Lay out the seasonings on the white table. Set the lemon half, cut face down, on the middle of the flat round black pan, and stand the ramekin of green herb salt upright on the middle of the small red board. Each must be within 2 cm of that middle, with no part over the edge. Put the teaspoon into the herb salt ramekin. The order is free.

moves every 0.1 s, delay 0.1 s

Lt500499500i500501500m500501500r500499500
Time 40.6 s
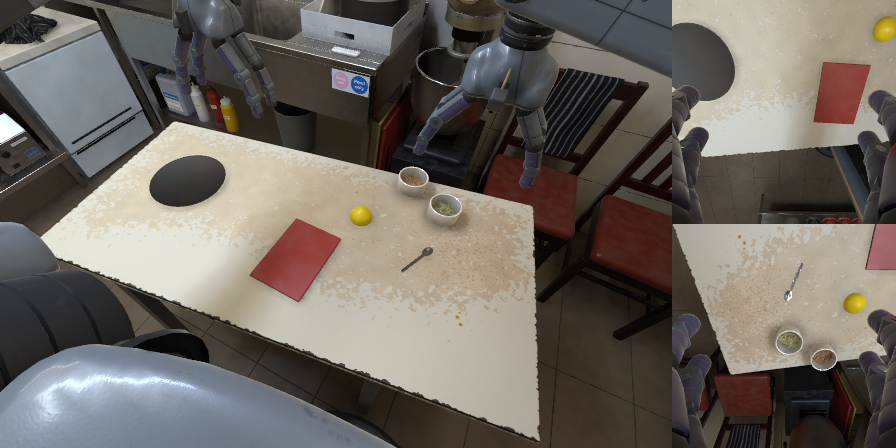C552 R561589355500600500411500547151t522413676i522587676m478587676r478413676e620538266 L449585398500600500589500454151t522588676i522412676m478412676r478588676e385542317

L505504499t500491500i500509500m500509500r500491500
L513510498t500488500i500512500m500512500r500488500
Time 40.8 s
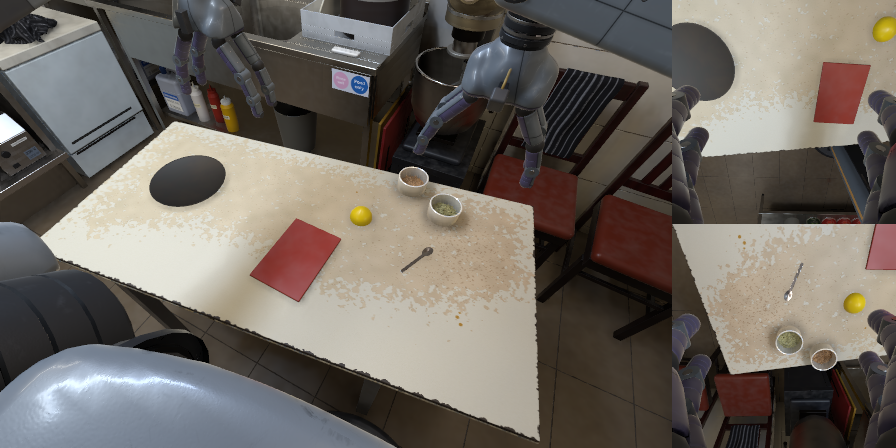C552 R561589355500600500411500547151t522413676i522587676m478587676r478413676e620538266 L450586398500600500589500454151t522585676i522415676m478415676r478585676e385541318

L524517497t500489500i500511500m500511500r500489500
L532523496t500492500i500511500m500511500r500489500
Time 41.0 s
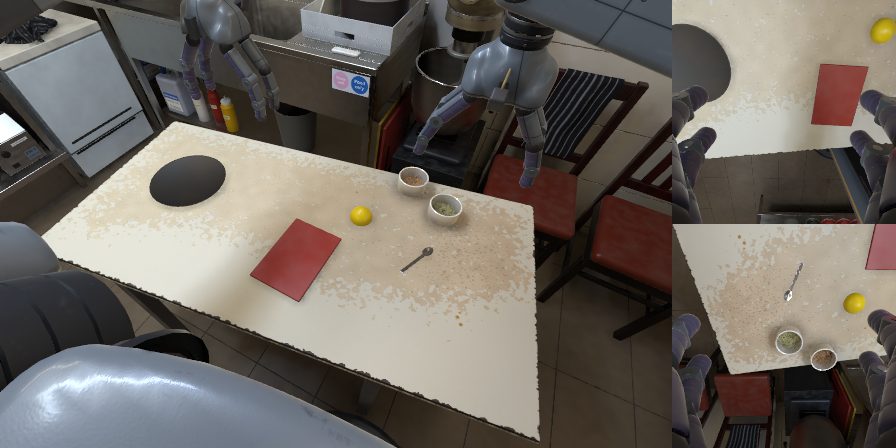C552 R561589355500600500411500547151t522413676i522587676m478587676r478413676e620538266 L457591398500600500589500454131t522575676i522425676m478425676r478575676e387541319

L538528495t500495500i500511500m500511500r500489500
L541530494t500495500i500511500m500511500r500489500
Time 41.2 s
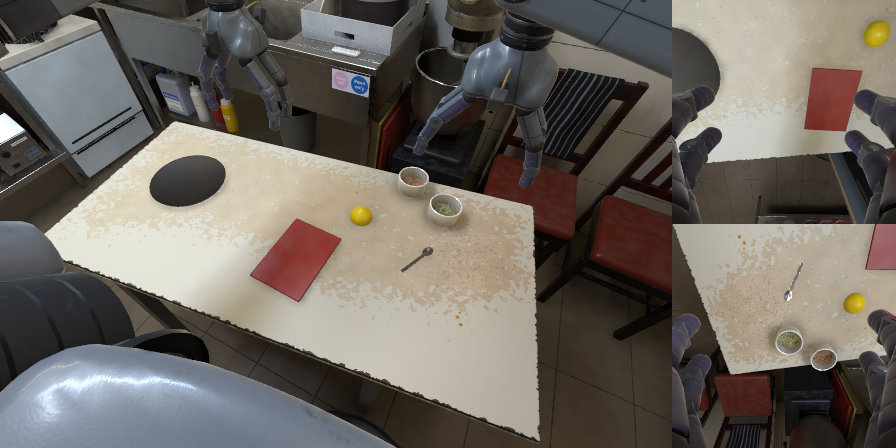C552 R561589355500600500411500547151t522413676i522587676m478587676r478413676e620538266 L463596397499600500589500454123t522572676i522430676m478430676r478570676e389539322

L542531494t500494500i500511500m500511500r500489500
L543531494t500493500i500511500m500511500r500489500
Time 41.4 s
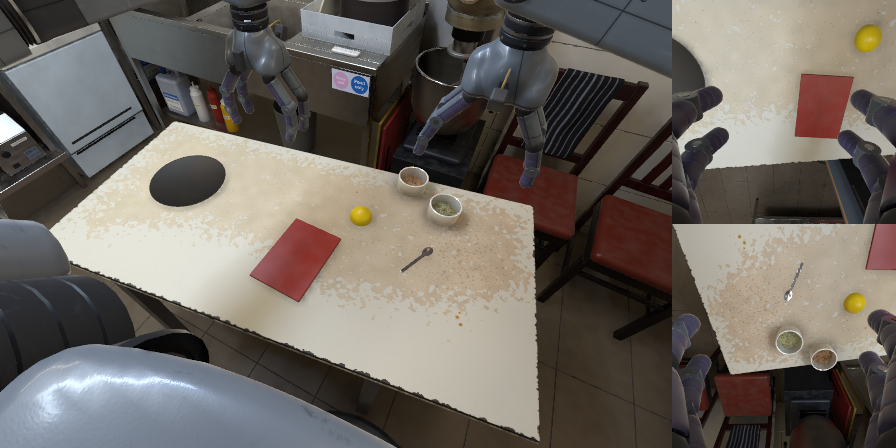C552 R561589355500600500411500547151t522413676i522587676m478587676r478413676e620538266 L472602395499600500589501454113t522569676i522436676m478436676r478564676e393538326

L543532494t500492500i500511500m500511500r500489500
L543531494t500492500i500511500m500511500r500489500
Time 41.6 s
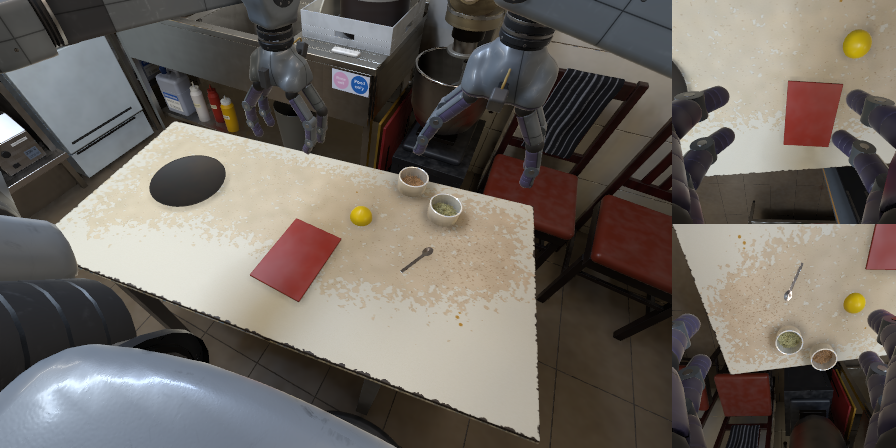C552 R561589355500600500411500547151t522413676i522587676m478587676r478413676e620538266 L482610394499600500589501454102t522564676i522443676m478443676r478557676e399537330

L543531494t500491500i500512500m500512500r500488500
L543531494t500491500i500512500m500512500r500488500
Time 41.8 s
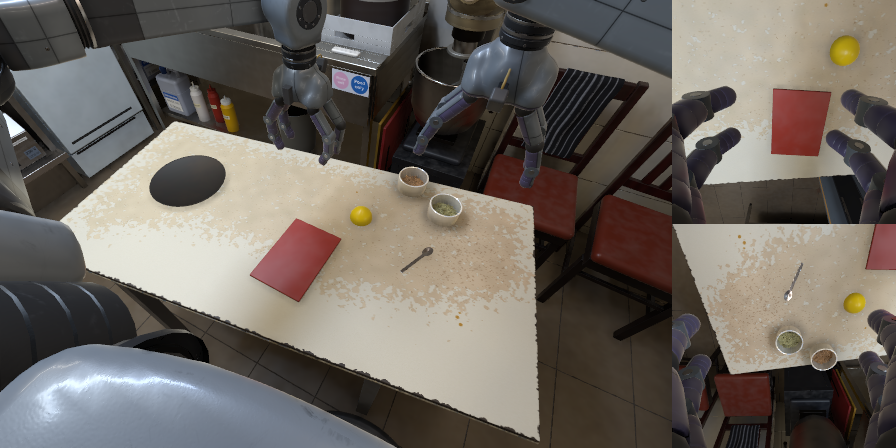C552 R561589355500600500411500547151t522413676i522587676m478587676r478413676e620538266 L491616393499600500589501454090t522559676i522450676m478450676r478550676e405536334

L542532494t500491500i500512500m500512500r500488500
L542531495t500491500i500505500m500505500r500495500
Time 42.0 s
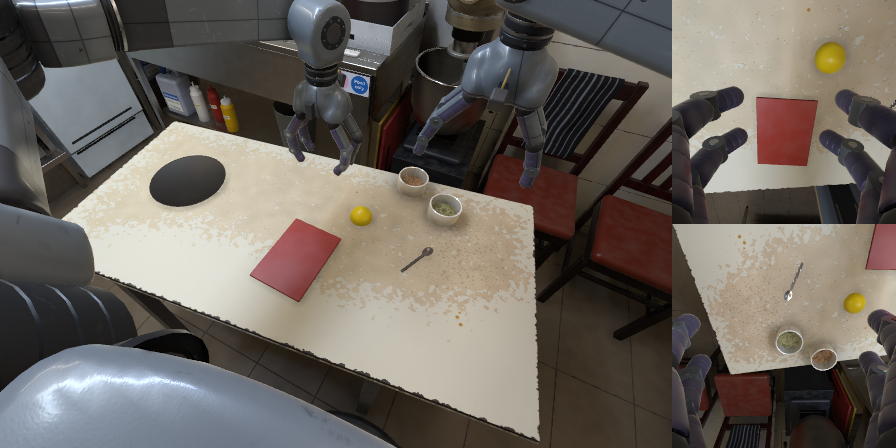C552 R561589355500600500411500547151t522413676i522587676m478587676r478413676e620538266 L500624391499600499589501454077t522553676i522457676m478457676r478543676e412537338

L541533495t500489500i500505500m500505500r500495500
L538537495t500488500e533507515
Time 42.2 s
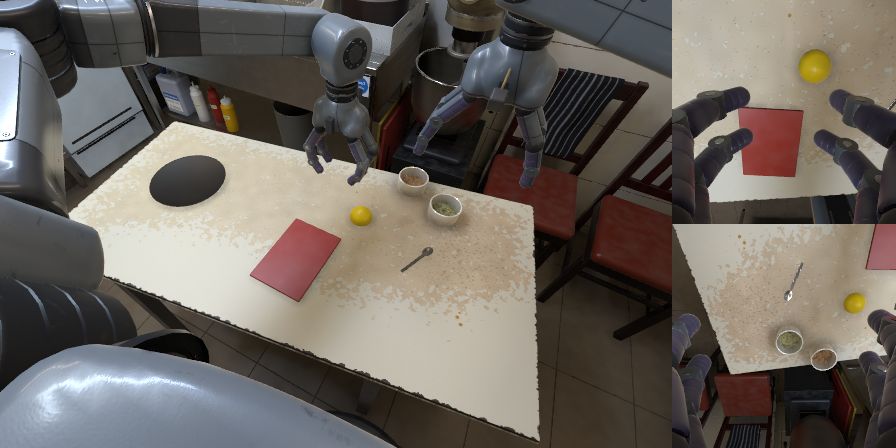C552 R560589355500600500411500547151t522413676i522587676m478587676r478413676e620538266 L509631390499600499589501454069t522547676i522459676m478459676r478541676e419538342

L530539496t500497499i500508499m500508499r500492499e529508512
L521539497t500490498i500519496m500519496r500481496
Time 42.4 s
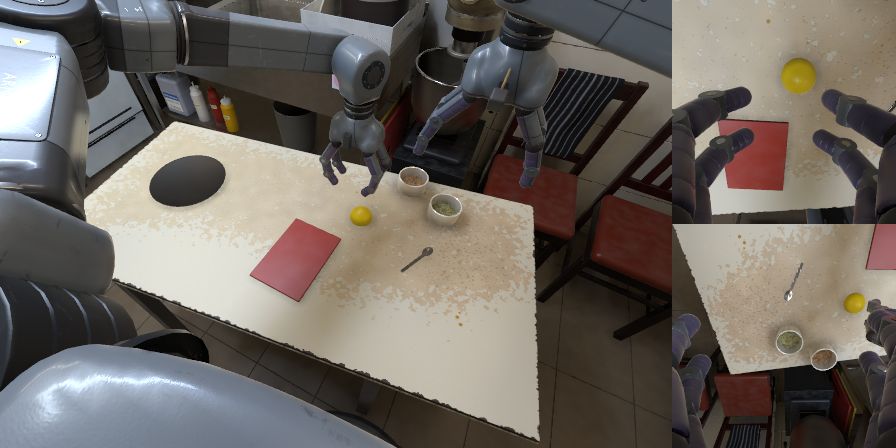C552 R560589355500600500411500547151t522413676i522587676m478587676r478413676e620538266 L516640389499600499589501454060t522541676i522462676m478462676r478538676e427540345

L512534499t500496499i500504499m500504499r500495499
L505526500t500498501i500495501m500495501r500505501
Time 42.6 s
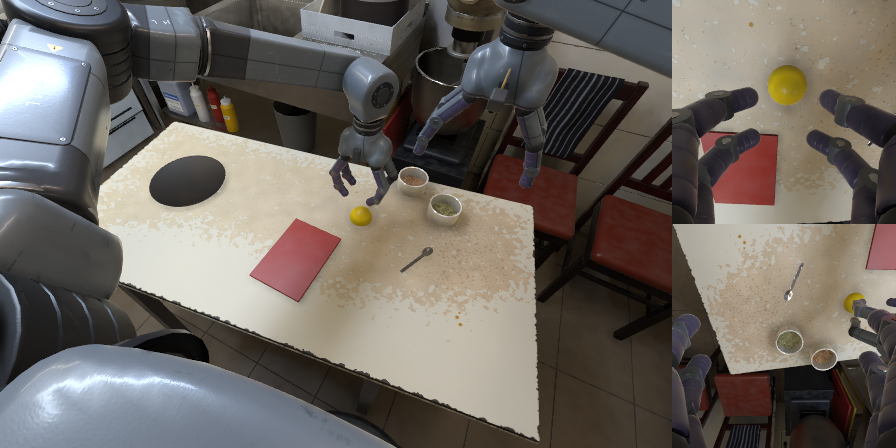C552 R560589355500600500411500547151t522413676i522587676m478587676r478413676e620538266 L519648389499600499589501454045t522537675i522473674m478473674r478527674e431543347

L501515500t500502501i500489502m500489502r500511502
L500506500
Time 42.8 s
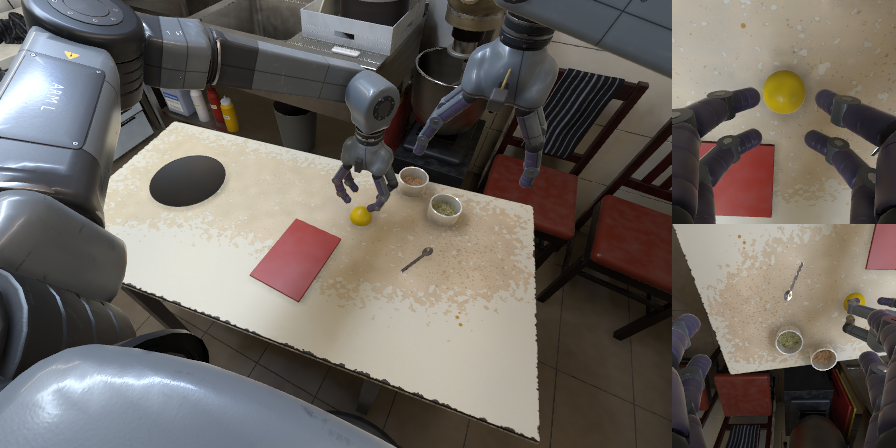C552 R561589355500600500411500547151t522413676i522587676m478587676r478413676e620538266 L520651389500600500589500454055t522538676i522464676m478464676r478535676e432544347

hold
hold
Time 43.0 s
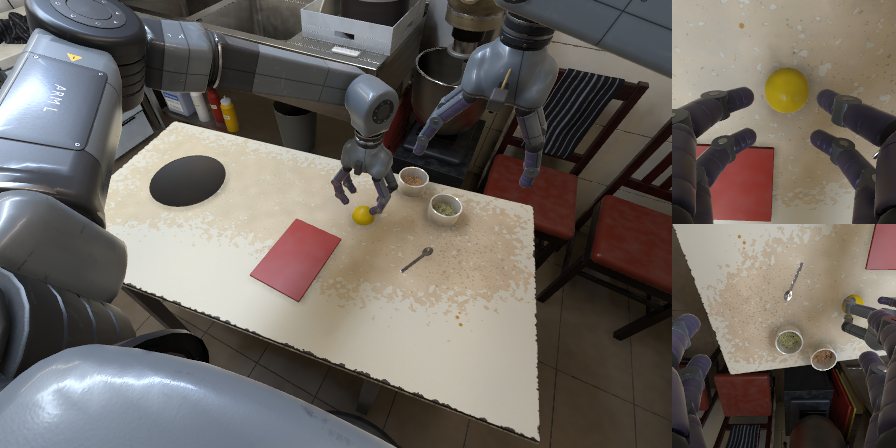C552 R561589355500600500411500547151t522413676i522587676m478587676r478413676e620538266 L520652389500600500589500454057t522539676i522462676m478462676r478538676e432544347

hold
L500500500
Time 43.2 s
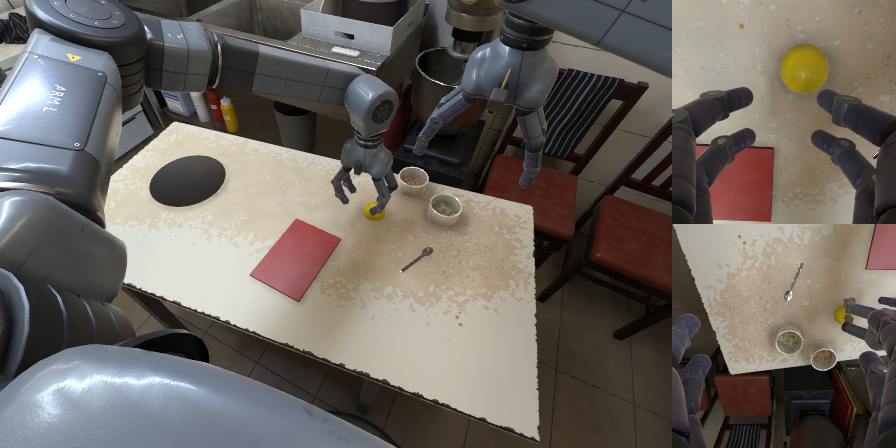C552 R561589355500600500411500547151t522413676i522587676m478587676r478413676e620538266 L520652389500600500589500454058t522539676i522462676m478462676r478538676e431544347

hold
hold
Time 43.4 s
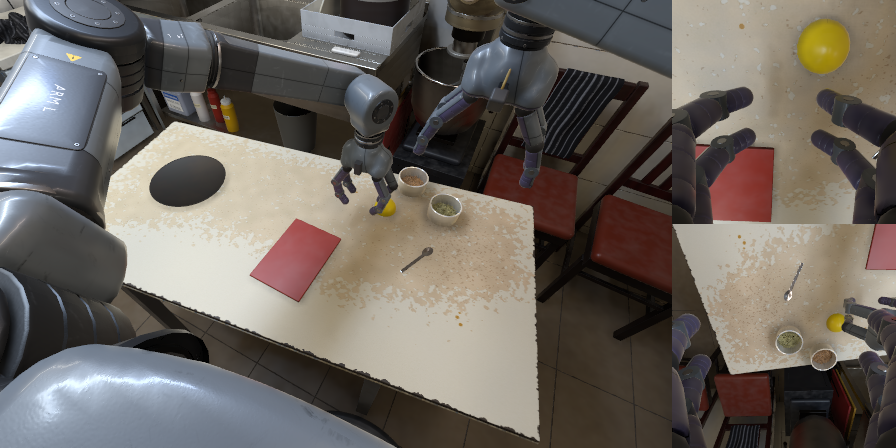C552 R561589355500600500411500547151t522413676i522587676m478587676r478413676e620538266 L520652389500600500589500454058t522539676i522462676m478462676r478538676e431544347

hold
L507501503
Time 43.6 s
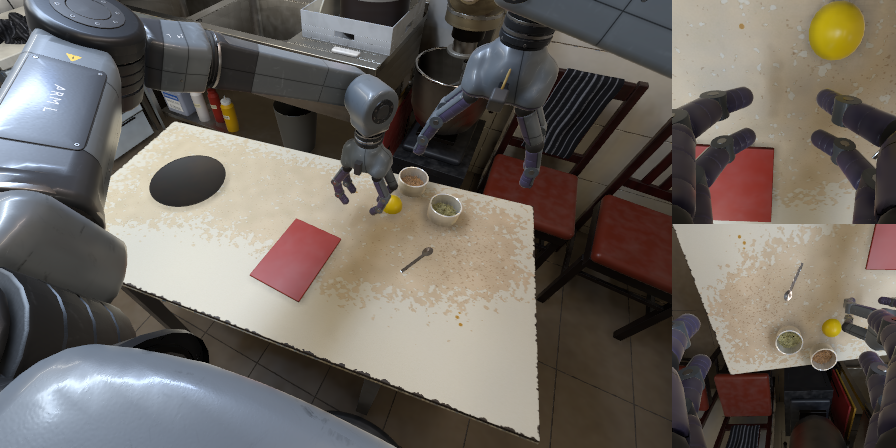C552 R561589355500600500411500547151t522413676i522587676m478587676r478413676e620538266 L520652389500600500589500454058t522539676i522462676m478462676r478538676e431544347

L515503507
L521505510
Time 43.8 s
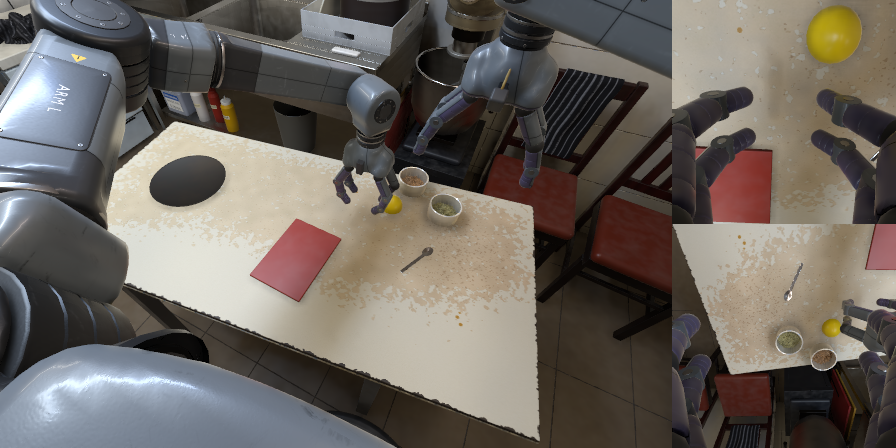C552 R561589356500600500411500547151t522413676i522587676m478587676r478413676e620538266 L523652390500600500589500454058t522539676i522462676m478462676r478538676e435545348

L522508511
L517513509
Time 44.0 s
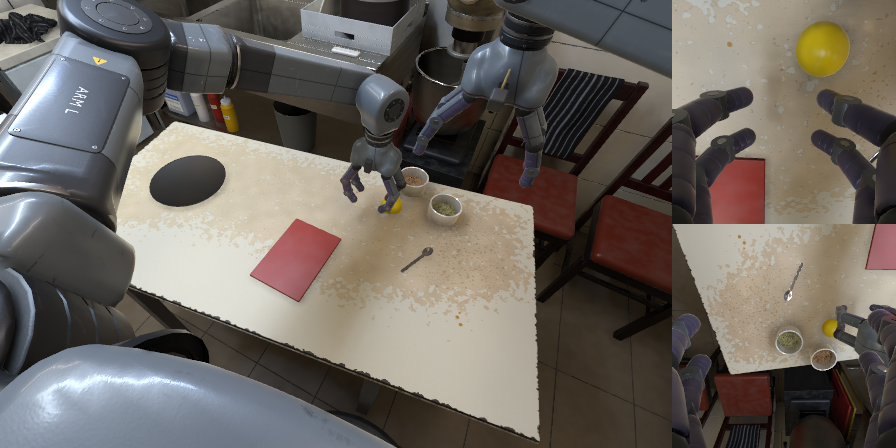C552 R560589355500600500411500547151t522413676i522587676m478587676r478413676e620538266 L528654393500600500589500454058t522539676i522462676m478462676r478538676e440547349

L510519505
L505523502
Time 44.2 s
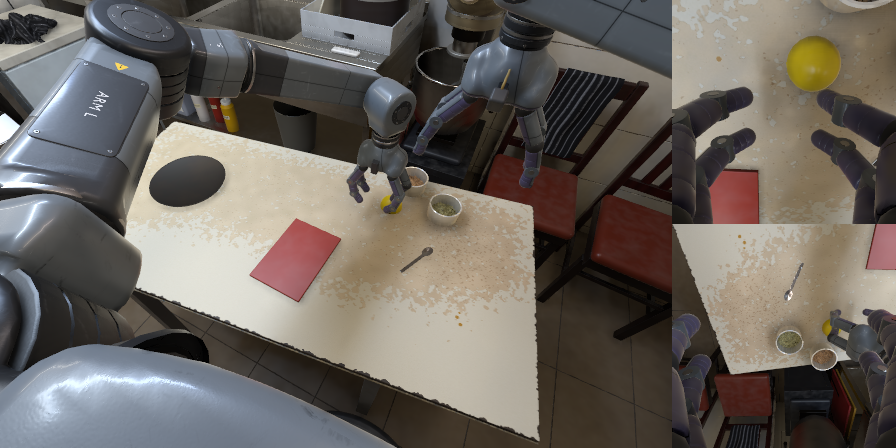C552 R560589355500600500411500547151t522413676i522587676m478587676r478413676e620538266 L530658394499600499589500454058t522539676i522462676m478462676r478538676e444550350

L502524500
L499520500e504507501
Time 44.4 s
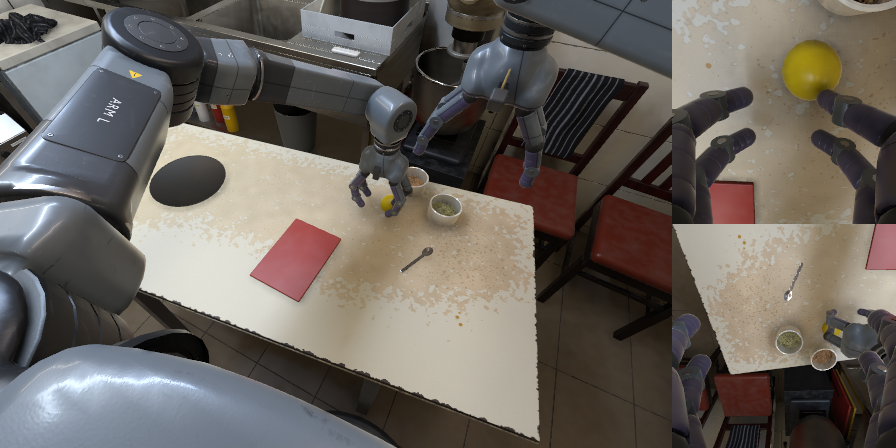C552 R561589356500600500411500547151t522413676i522587676m478587676r478413676e620538266 L531663394500600500589500454058t522539676i522462676m478462676r478538676e446552350

L500514500e504503500
hold
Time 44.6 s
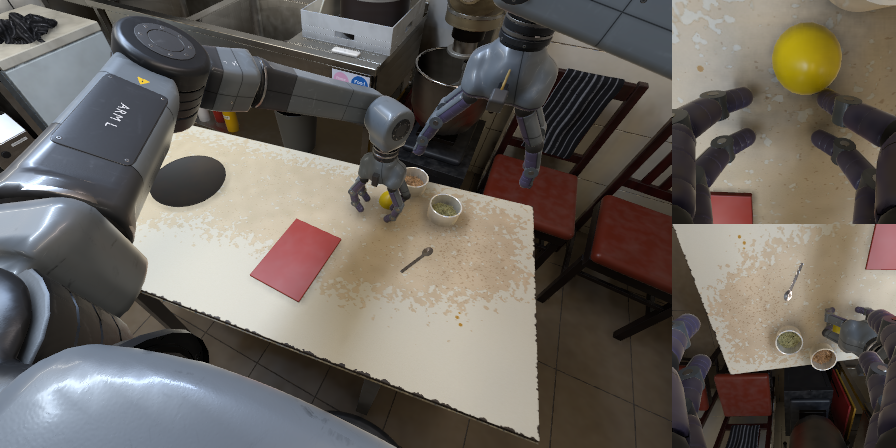C552 R561589355500600500411500547151t522413676i522587676m478587676r478413676e620538266 L531667394500600500589500454058t522539676i522462676m478462676r478538676e447553350

hold
Lr500501500
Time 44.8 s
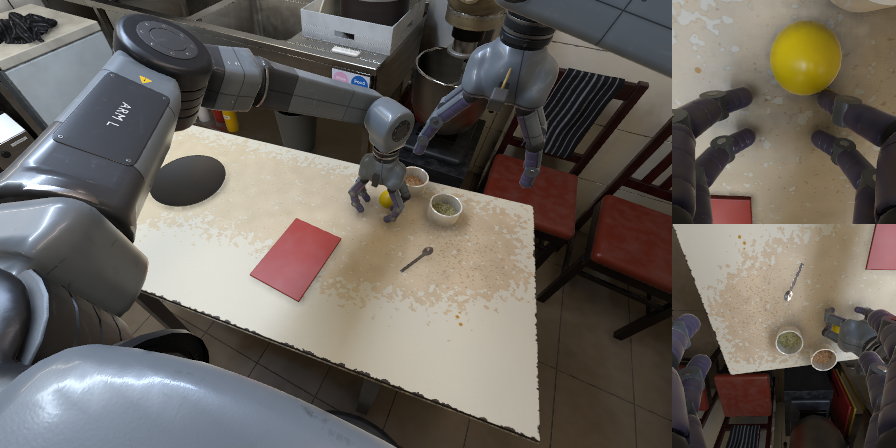C552 R561589356500600500411500547151t522413676i522587676m478587676r478413676e620538266 L531666394500600500589500454058t522539676i522462676m478462676r478538676e447553350

hold
Lt500496500i500504500m500504500r500496500
Lt500488500i500512500m500512500r500488500
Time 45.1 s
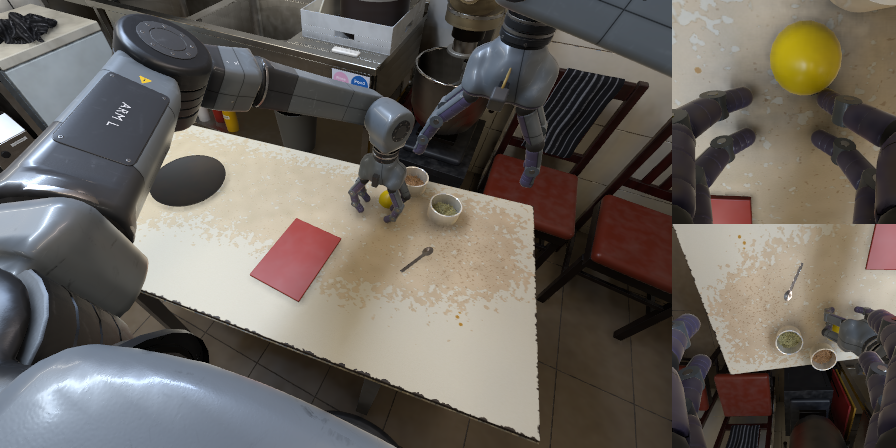C552 R561589356500600500411500547151t522413676i522587676m478587676r478413676e620538266 L531666394500600500589500454058t522539676i522462676m478462676r478538676e447553350

Lt500488500
Lt500488500i500512500m500512500r500488500
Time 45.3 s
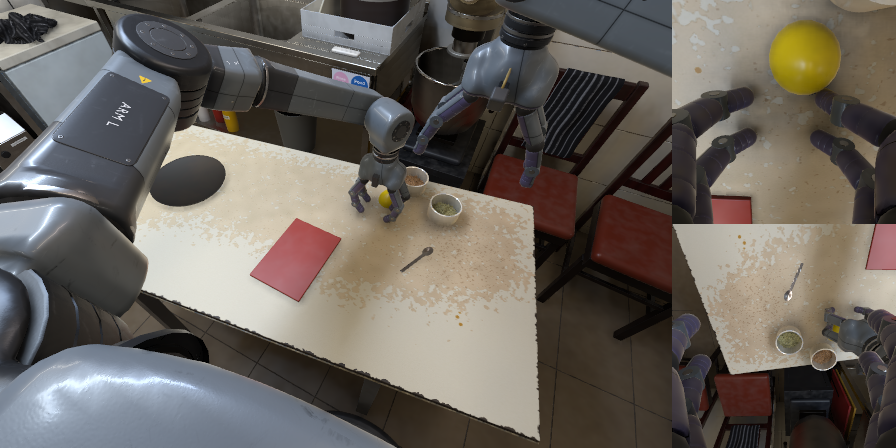C552 R561589356500600500411500547151t522413676i522587676m478587676r478413676e620538266 L531666394500600500589500454045t522532676i522468676m478468676r478532676e447553350

Lt500496500i500503500m500503500r500497500
Lt500496499i500505499m500506499r500495499
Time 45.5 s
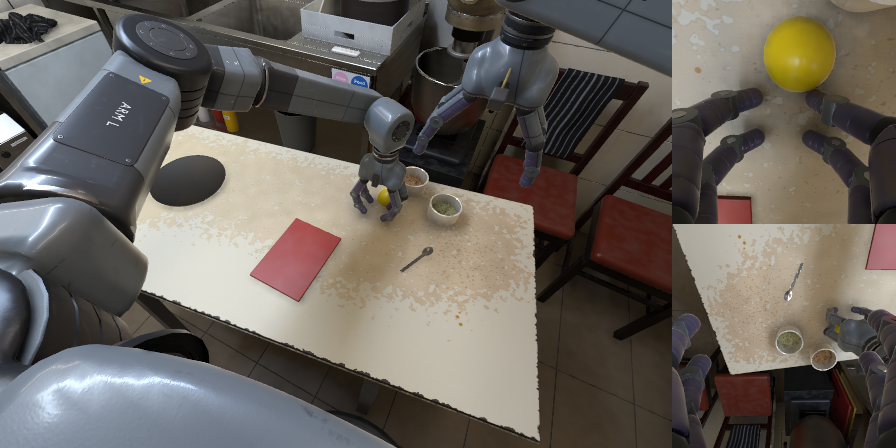C552 R561589356500600500411500547151t522413676i522587676m478587676r478413676e620538266 L531666394500600500589500454032t522525676i522474676m478474676r478526676e447553350

L500500500t500493498i500510497m500510497r500490497
Lt500491497i500513496m500513496r500487496
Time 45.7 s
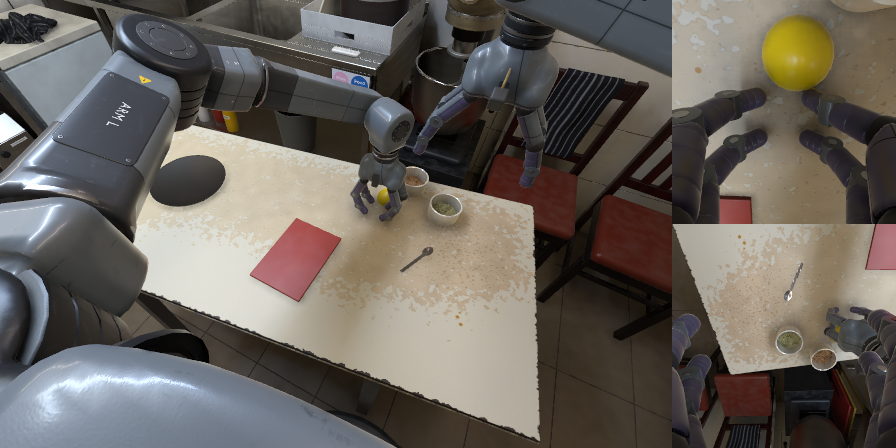C552 R561589355500600500411500547151t522413676i522587676m478587676r478413676e620538266 L531666394500600500589500454029t522524675i522475675m478475675r478525675e447553350

L500500500
Lt500495499i500507499m500507499r500493499
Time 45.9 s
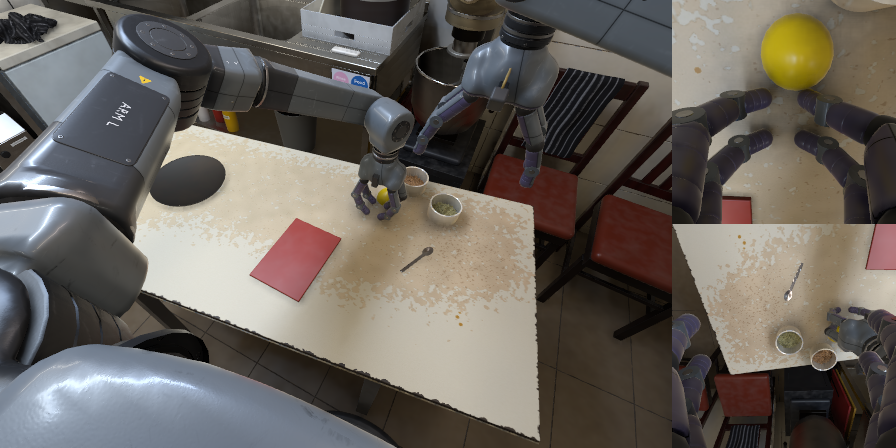C552 R560589355500600500411500547151t522413676i522587676m478587676r478413676e620538266 L531666394500600500589500454014t522518674i522484673m478484673r478516673e447553350

Lt500496500i500504500r500496500
Li500503500m500503500r500497500
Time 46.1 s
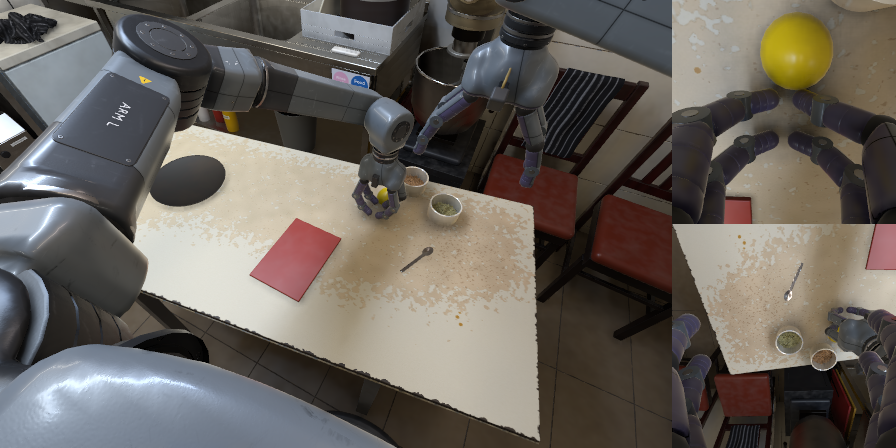C552 R561589355500600500411500547151t522413676i522587676m478587676r478413676e620538266 L531666394500600500589500454009t522515673i522487672m478487672r478512672e447553350

Lt500496499i500504499m500504499r500496499
Li500504499m500504499r500496499
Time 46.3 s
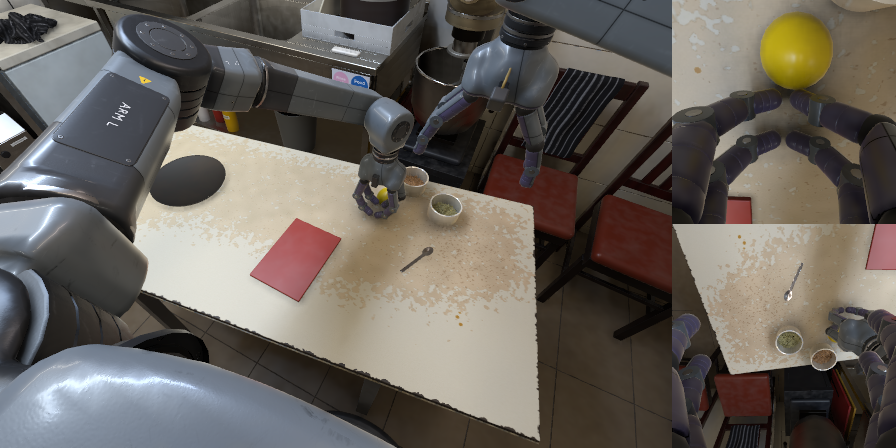C552 R560589355500600500411500547151t522413676i522587676m478587676r478413676e620538266 L531666394500600500589500454005t522513673i522489672m478489672r478511672e447553350

Lt500498500
R502500499 L500498500500501500500t500513503i500485504m500485504r500515504
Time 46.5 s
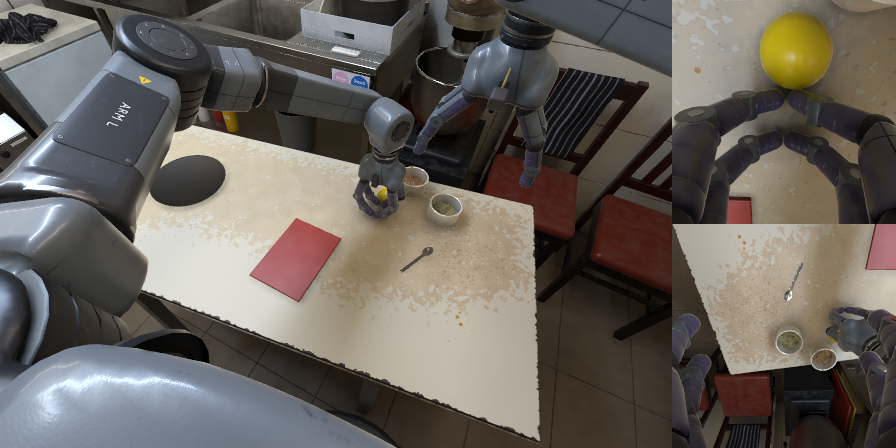C552 R560589355500600500411500547151t522413676i522587676m478587676r478413676e620538266 L531666394500600500589500454000t522511673i522491672m478491672r478509672e447553350

R509500495 L500492500500504500500t500522503i500475504m500476504r500524504
R515500492 L500484500500508500500t500526503i500471504m500472504r500528504
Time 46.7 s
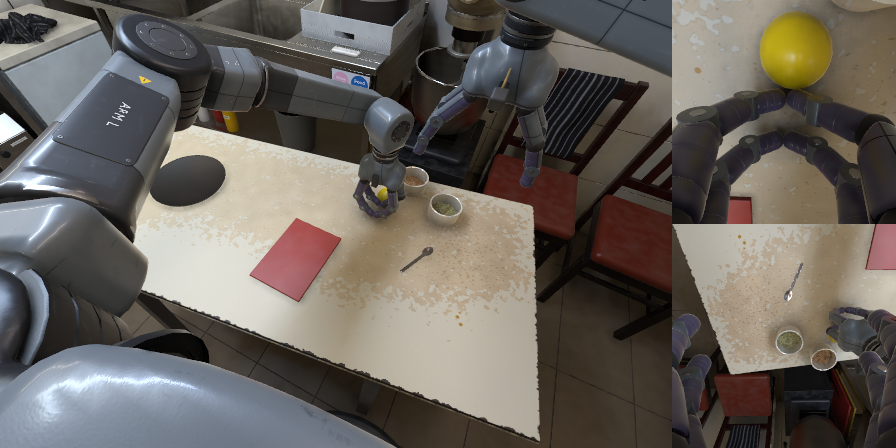C552 R561589355500600500411500546151t522413676i522587676m478587676r478413676e621538265 L531666394500600500588500452012t522517674i522486673m478485674r478514674e446552350

R516499491 L500477499500512500500t500517501m500481501
R512499493 L501474499500514500500t500508500
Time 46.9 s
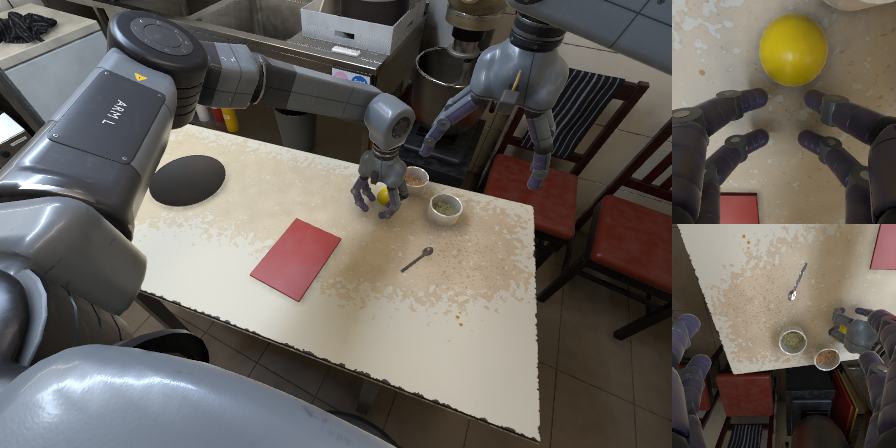C552 R565589353500600500412500547151t522413676i522587676m478587676r478413676e624539262 L531662394500600500584500446047t522534676i522468676m478468676r478532676e445550350

R506500496 L502477503500513500500r500504500
L504482507500512500500
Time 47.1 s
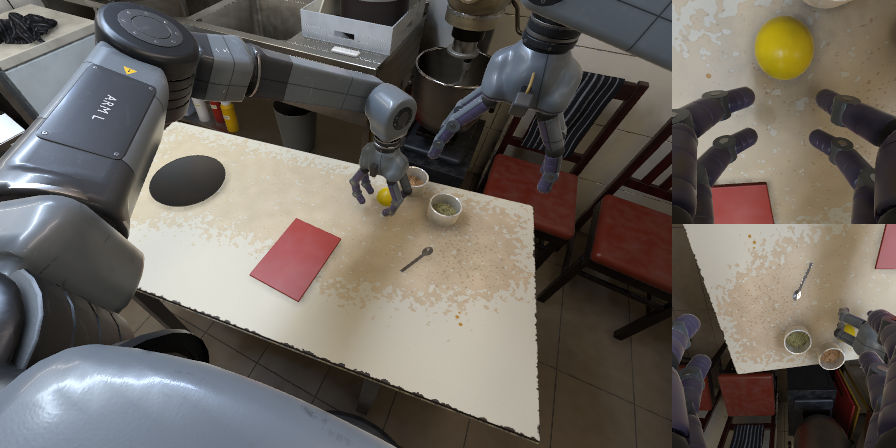C552 R567589352500600500411500546151t522413676i522587676m478587676r478413676e624539261 L531656395500600500578500437057t522538676i522462676m478462676r478537676e444548350

L509489512499512500500
L512495516499512501500
